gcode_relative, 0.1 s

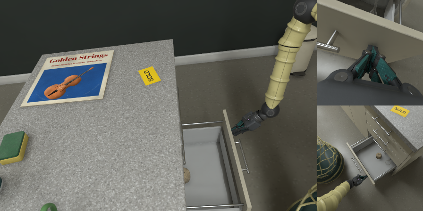R 678 -121 182, 50 50 -70, 71 -70 1, 0. Camera 273 671 1295, 56 -43 -71, -70 -70 -13

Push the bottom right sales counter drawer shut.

G91 G1 X4.7 Y5.0 Z-0.2
